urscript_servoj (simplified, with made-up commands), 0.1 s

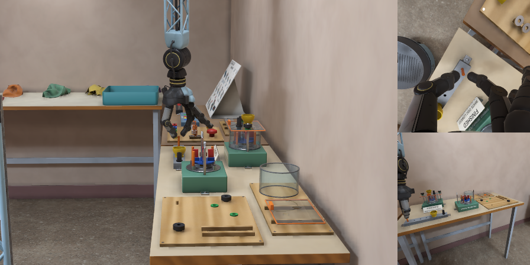R joints -26 78 5 96 65 -1 -53, 579 327 70, 5 11 -99, 97 24 8, 16, tips 0 -21 176, 30 124 157, 0 18 178, -30 121 160. Torso joints 908. Camera 5 -1648 484, 31 93 -20, 95 -31 0
servoj([-0.4490, 1.3698, 0.0922, 1.6801, 1.1349, -0.0118, -0.9240])
rq_move(229)
set_thumb([0.000, -0.021, 0.176])
set_index([0.030, 0.124, 0.157])
set_middle([0.000, 0.018, 0.178])
set_ring([-0.030, 0.121, 0.160])
set_torso([0.908])

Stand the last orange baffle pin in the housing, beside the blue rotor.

servoj([-0.4356, 1.3962, 0.1053, 1.6592, 1.1232, -0.0252, -0.9268])
rq_move(228)
set_middle([0.000, 0.018, 0.179])
set_ring([-0.030, 0.125, 0.156])
